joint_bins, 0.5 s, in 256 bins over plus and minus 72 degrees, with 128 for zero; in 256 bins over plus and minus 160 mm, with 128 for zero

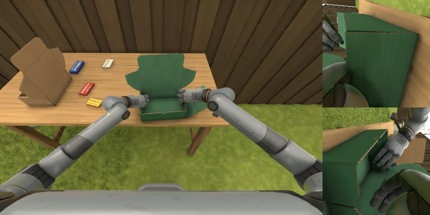R joints 14 50 -33 112 64 -33 -78, 592 -136 103, 76 10 -64, -10 99 4, 30, tips 17 24 123, 26 70 124, 6 70 124, -15 71 121. L joints 13 37 -36 103 43 -32 -68, 604 121 41, 74 2 -67, -4 100 -1, 7, tips 17 -36 123, 25 -60 123, 6 -58 124, -14 -62 121. Torso joints 679. Base. Head 0 54. Camera 118 0 644, 59 0 -81, 0 -100 0

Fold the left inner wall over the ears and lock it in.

133 138 134 128 149 115 129 98 128 126 128 128 130 128 128 130 128 128 130 128 128 128 128 127 128 129 127 0 129 128 129 128 128 128 128 128 128 128 128 128 128 128 128 128 128 128
